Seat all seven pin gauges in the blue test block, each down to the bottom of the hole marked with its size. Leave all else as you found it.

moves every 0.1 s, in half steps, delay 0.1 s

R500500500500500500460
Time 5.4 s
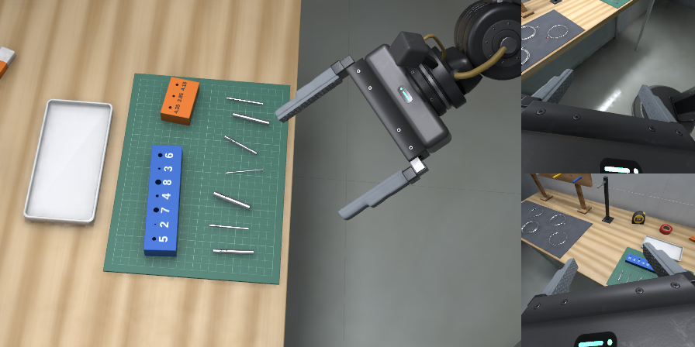C562 R521692353421547460448484584110e597619428 L600709221447556564584521551110e695690170

R499500506500504498460e499480484
R495500515501512496460e497450455
R489506531499526494460e489424419
R484518546498542489460e474414386
R482542562496556487460e445426359
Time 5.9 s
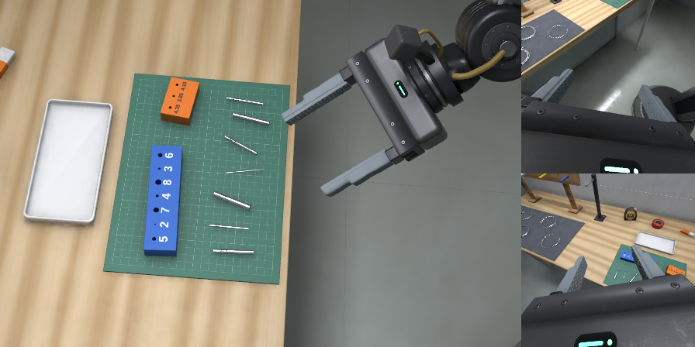C562 R520693359418550473462487592062e595606413 L601709221447556564584521551110e695690170

R479570576494566485462e411454343
R478596582492570485500e383494338
R476608583490570484500e372530345
R477612579488570486500e373564365
R479614580488568488500e384590406
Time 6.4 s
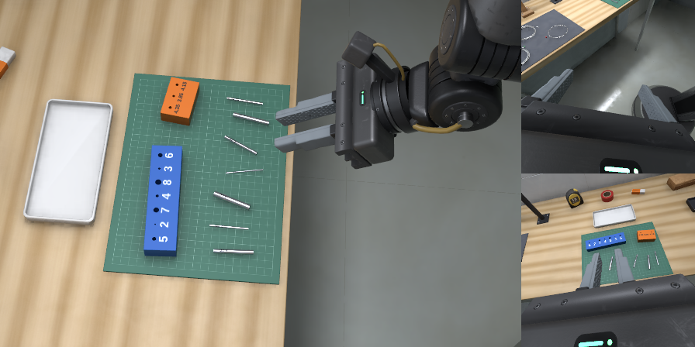C562 R514716378423561516517496598024e568607378 L600709221447556564584521551110e695690170

R484612570489560490500e401606459
R490606557493548493500e422608507
R496586538495532495500e445596535
R499560520e467572539
R499530506500506500500e483544528
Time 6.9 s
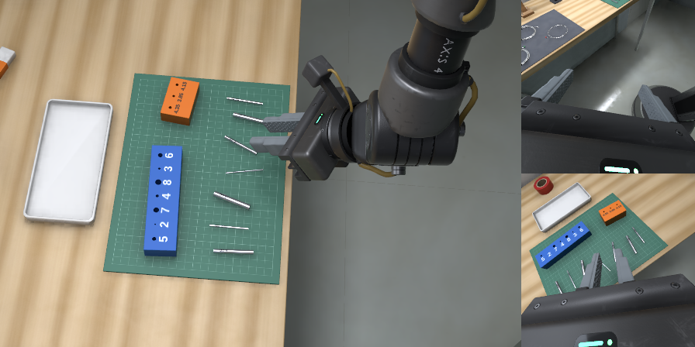C562 R511739390436567537550500586024e551630378 L600709221447556564584521551110e695690170

R502512500e492522513
Re497506504
hold
hold
R495506505500500500493
R492514509
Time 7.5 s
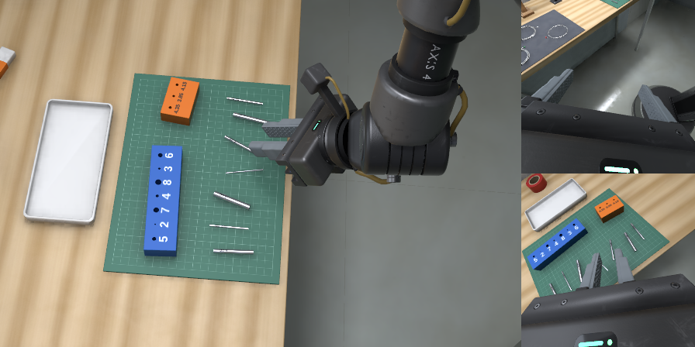C562 R511741390436567538551500586024e550633380 L600709221447556564584521551110e695690170

R488526512500500500493
R486534514
R486538514
R488538510
R495530505
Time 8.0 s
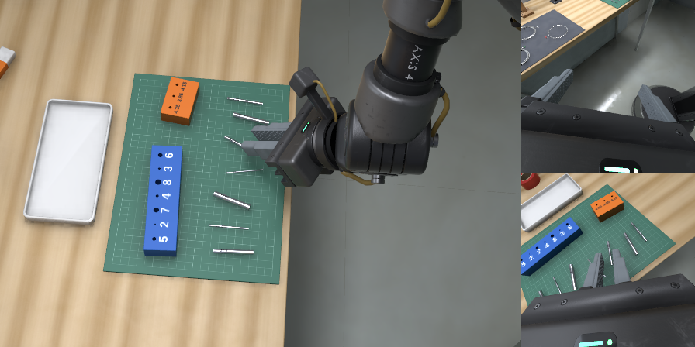C562 R508748393436567538551500586017e547641384 L600709221447556564584521551110e695690170

R498520502500498500497
R500512500
hold
R502504500
hold
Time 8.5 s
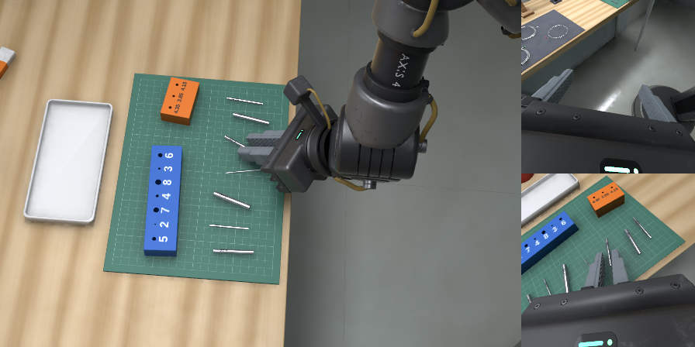C562 R507752393436566538550500586014e546644384 L601709221447556564584521551110e695690170

R502504500500500500495
hold
R500504502498500498497
hold
hold
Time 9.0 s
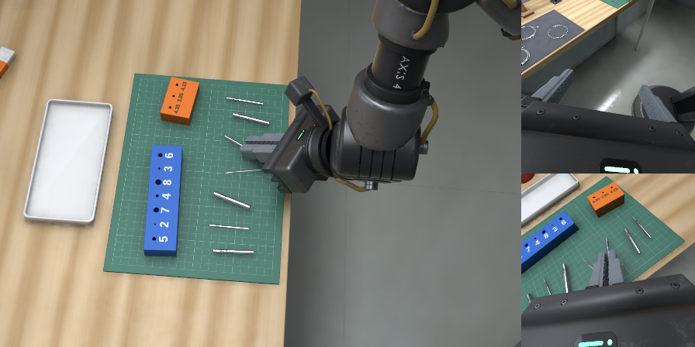C562 R508752393435567538550500586004e547644385 L601709221447556564584521551110e695690170

R500504502500500500500
R500504502500500500497
hold
hold
R500492500498502500500
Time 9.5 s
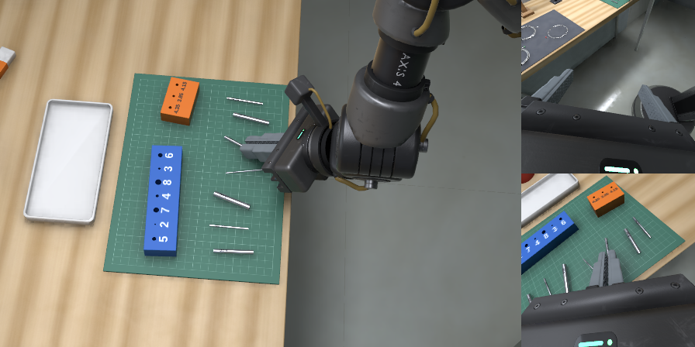C562 R508752393435566537550500586004e547644385 L601709221447556564584521551110e695690170

R498480500493504503500
R491458490480512511500e522462524
R484442477462522518500
R472434461441534525500
R460440447424544530500
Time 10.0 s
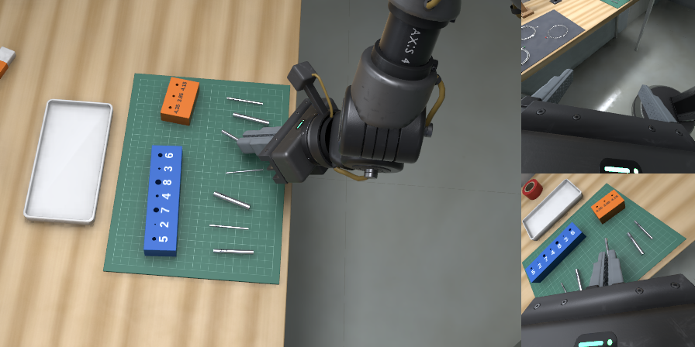C562 R505744390434567532559520579004e553635393 L600709221447556564584521551110e695690170

R448454435408552529500e538498573
R443472428400556526500e527524569
R442490423395558519500e515552565
R444502422395558511500e507570558
R445510420394560503500e500578547
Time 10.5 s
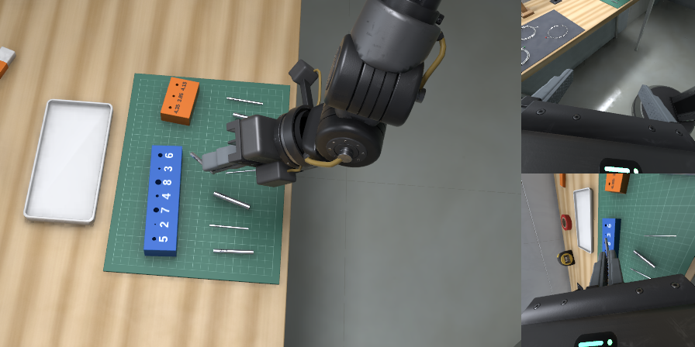C562 R492736373429570509570571504004e559642409 L600709221447556564584521551110e695690170

R448512422397558497500e494580534
R458514434410552491500e494566521
R470512450427544490500
R483510469447530489500
R492508485467518492500
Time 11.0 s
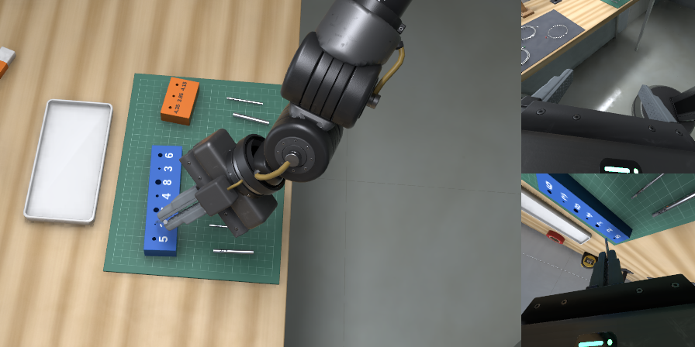C562 R482738357431571486556540427004e558656414 L600709221447556564584521551110e695690170

R497504495484508497500
R500502498494504499500
hold
hold
hold
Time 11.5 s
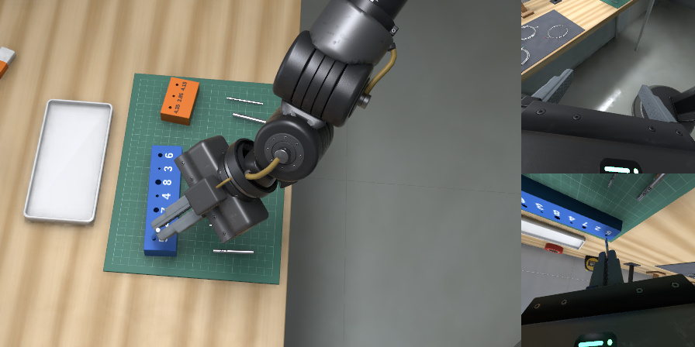C562 R481739356431571482552531420004e558658415 L600709221447556564584521551110e695690170

R500504502502500498500
R500506502
R500506502502500498500
R500504500
hold
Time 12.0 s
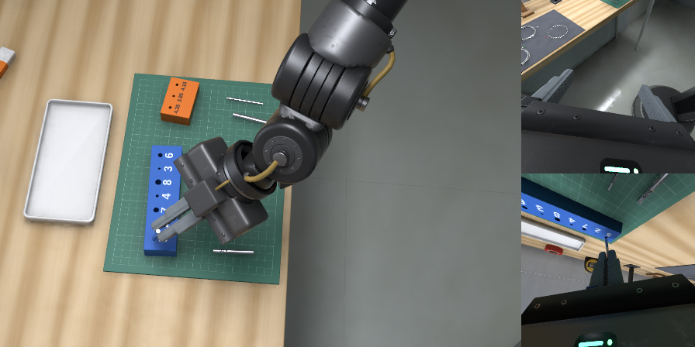C562 R481740356432572483552531421004e557658414 L600709221447556564584520551110e695690170

R500502500
R502502500
R502502498
hold
hold
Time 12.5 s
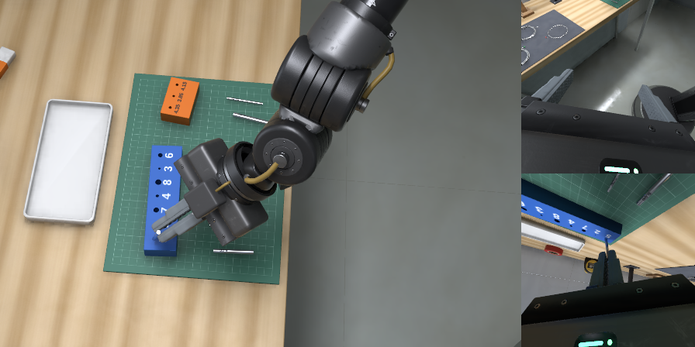C562 R481741356432572484552531421004e557657413 L600709221447556564584521551110e695690170

R500500502491500494500
R497500504480500487500
R497500506474500484500
R495500507474500484500
R495500507476500484500
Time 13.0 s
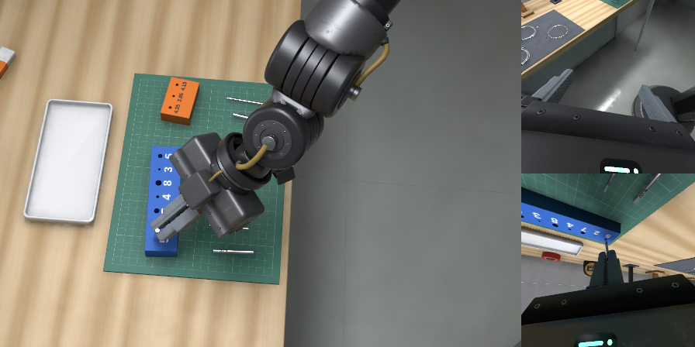C562 R481741357438574474554516418004e560663419 L600709221447556564584521551110e695690170

R495500507478500484500
R497502506485500491500
hold
hold
R500500500
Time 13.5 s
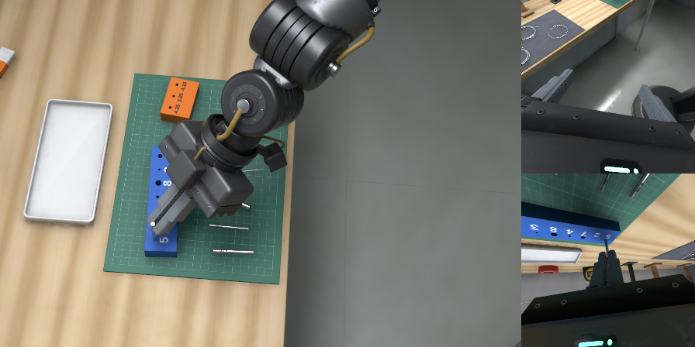C562 R480741358445575464555501417004e562669422 L600709221447556564584521551110e695690170

hold
hold
R500502500
R500506502
R500508502
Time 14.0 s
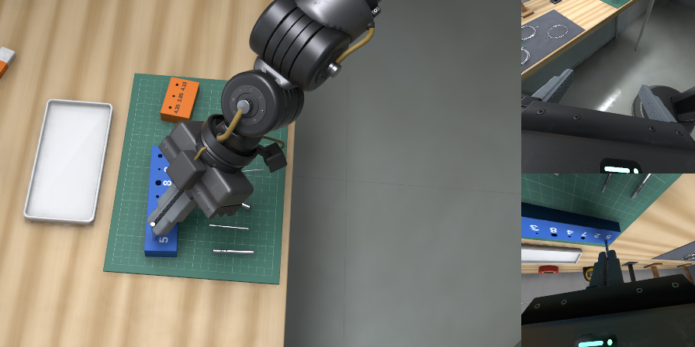C562 R480742358445575464555501417004e562668422 L600709221447556564584521551110e695690170

R500510502
R500510500
R500510500
R500506500
R500504500500500498510
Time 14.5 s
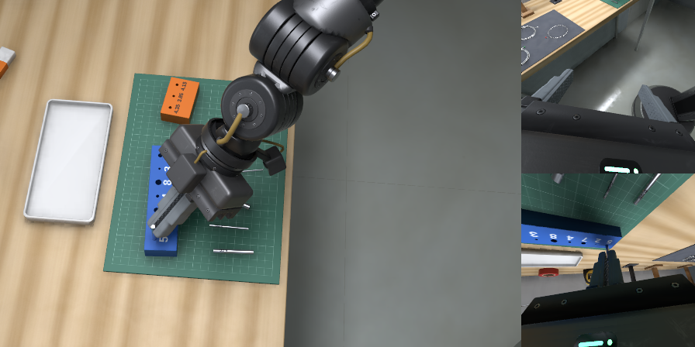C562 R480744358445575464555501417004e562668422 L600709221447556564584521551110e695690170

R500502500500500498508
hold
hold
hold
hold
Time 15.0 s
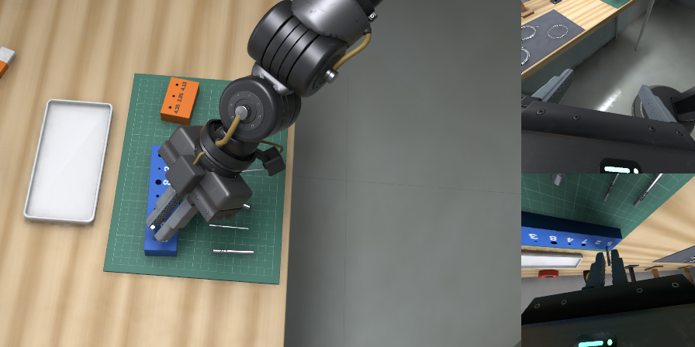C562 R480744358445576464555501417012e561667421 L600709221447556564584521551110e695690170

R500498500
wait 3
R502496502
R505492505500500502500
R512488510503496505500
R518484513509490508500e537620535
R526484516520476513500e536616524
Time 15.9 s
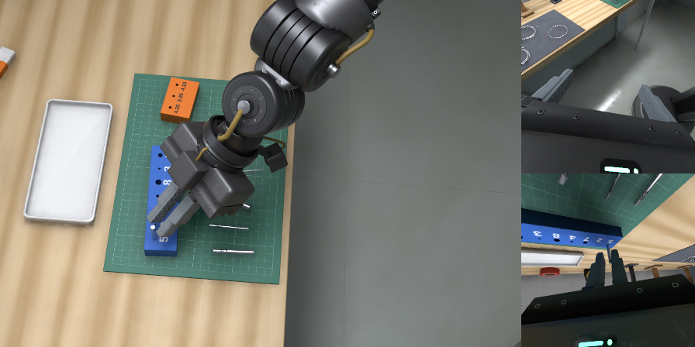C562 R481742360444575464557503418012e566681426 L600709221447556564584520551110e695690170

R532486528533466520500
R535490534546452528500
R536490537555442536508
R538494541566432540500
R538496541574428541500
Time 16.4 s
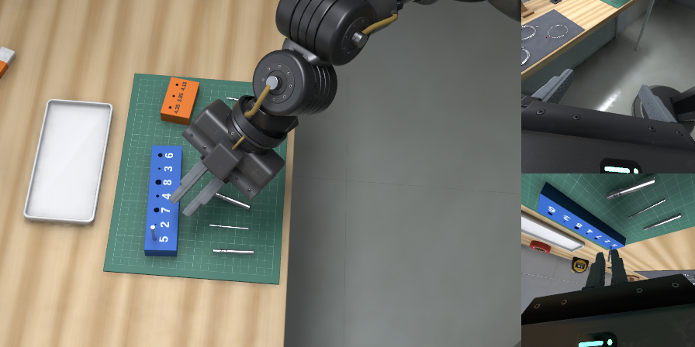C562 R489739367440574468577542452012e576697431 L600709221447556564584520551110e695690170

R538494539578426542500
R540492537581424540500
R540496537585424537500
R541500535585426535500
R541508531586428531500e543508523
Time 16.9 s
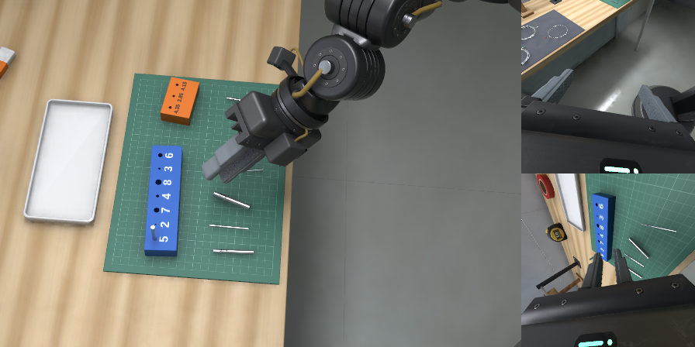C562 R499738376433571478559569542020e587703437 L600709221447556564584521551110e695690170

R542514529586430529500e545510522
R542520527583434526500e548514518
R538524525578440521500
R533526520566450517500
R526524514553462511500
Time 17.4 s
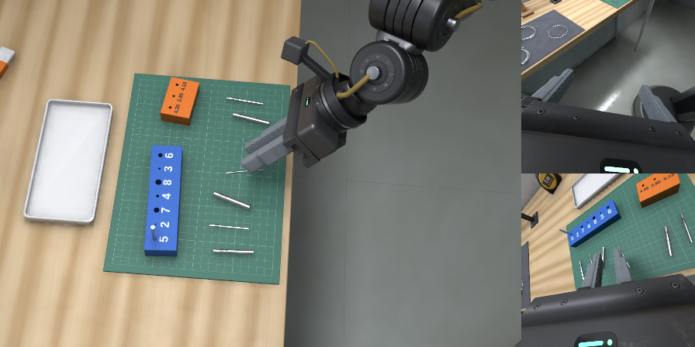C562 R509742383428568487505524597020e598706441 L600709221447556564584521551110e695690170

R519520509535474508500
R511512506522484504500
R506506503510492502500
R502502500
hold
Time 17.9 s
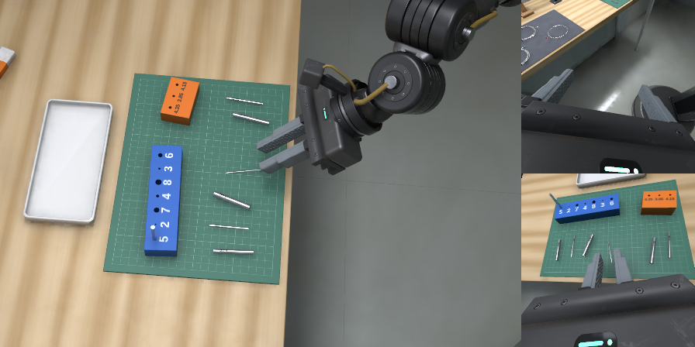C562 R512746385426567490487500599020e602708442 L600709221447556564584521551110e695690170

hold
R498506500500500500495
R494514501
R490522500500500500495
R488524500500500500496
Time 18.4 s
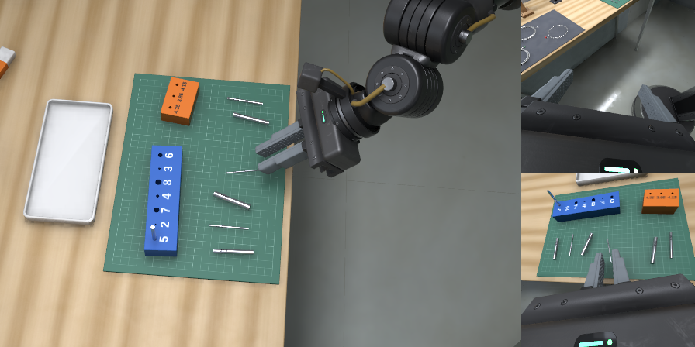C562 R511748385426567490487500599013e602710441 L600709221447556564584521551110e695690170

R488522500
R492518501
R496512499
hold
R500502500
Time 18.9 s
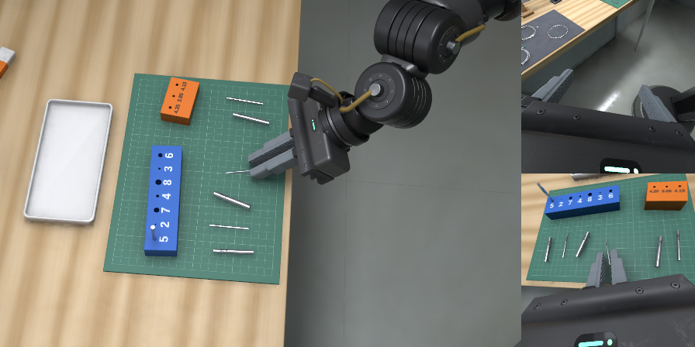C562 R510752385426567490487500599011e603713440 L601709221447556564584521551110e695690170

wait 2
R500502500500502500497
hold
R500502500500500500500
R498502500500500500497
hold
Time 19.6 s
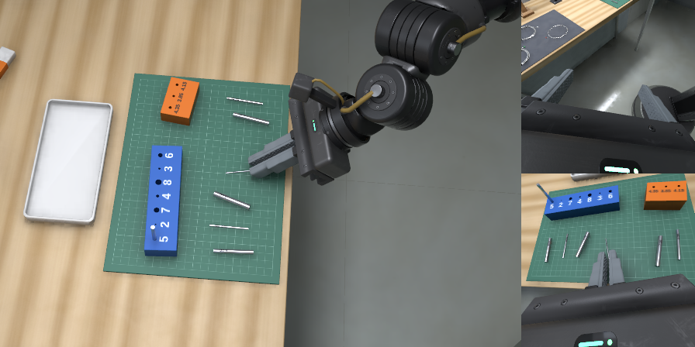C562 R510752385426567491488500599002e603714440 L600709221447556564584521551110e695690170

R498502500500500500497
hold
hold
hold
hold
R498494500
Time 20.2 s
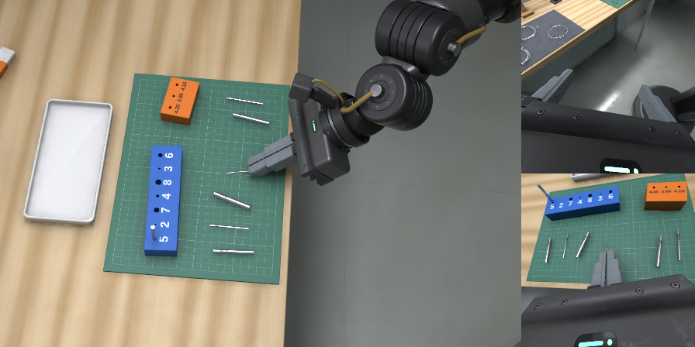C562 R509752385426566491488500599001e603714440 L601709221447556564584521551110e695690170

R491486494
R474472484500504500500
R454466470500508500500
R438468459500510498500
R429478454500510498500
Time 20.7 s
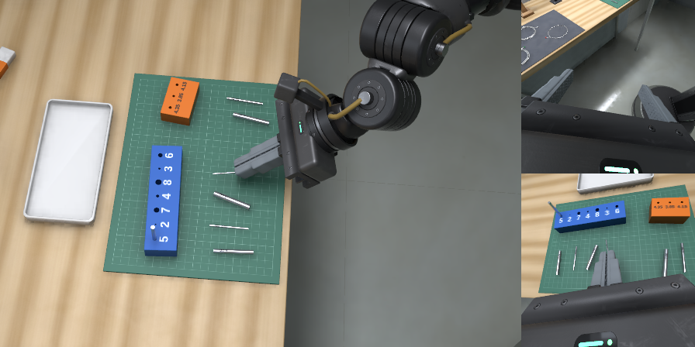C562 R501747380426567494492500600001e588705437 L600709221447556564584521551110e695690170

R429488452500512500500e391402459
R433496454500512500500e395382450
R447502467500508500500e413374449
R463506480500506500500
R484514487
